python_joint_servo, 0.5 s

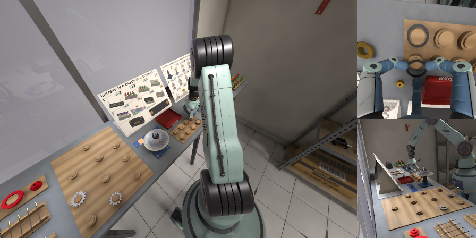R joints 47 35 100 9 40 -115, 335 -376 40, 0 0 -100, 47 88 0, 37, tips 0 -27 133, 24 14 133, -22 13 133. Torso joints 280. Base. Camera 22 149 673, 42 -52 -74, -77 -63 0
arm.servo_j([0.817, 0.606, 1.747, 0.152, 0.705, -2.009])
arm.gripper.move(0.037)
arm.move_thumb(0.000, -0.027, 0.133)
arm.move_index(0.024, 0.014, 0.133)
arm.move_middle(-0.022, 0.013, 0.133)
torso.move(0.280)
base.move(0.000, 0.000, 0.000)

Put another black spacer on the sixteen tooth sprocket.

arm.servo_j([0.741, 0.347, 1.844, 0.120, 0.859, -1.896])
arm.gripper.move(0.023)
arm.move_thumb(0.000, -0.024, 0.132)
arm.move_index(0.021, 0.011, 0.131)
arm.move_middle(-0.018, 0.010, 0.130)
